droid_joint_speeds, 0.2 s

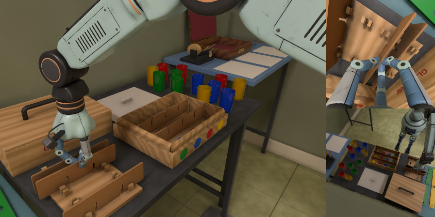R joints -19 53 66 -3 54 19, 587 215 67, 0 0 -100, 100 4 0, 0, tips 0 -9 146, 6 5 145, -5 5 146. Torso joints 289. Base. Camera 90 420 482, 63 -63 -46, -70 -72 3

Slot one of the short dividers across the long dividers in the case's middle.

[0.00, -0.01, 0.00, 0.00, 0.00, 0.00, 0.86, 0.000, 0.000, 0.000, -0.003, 0.002, -0.001, -0.002, -0.007, -0.001, 0.000, 0.000, 0.000, 0.00]
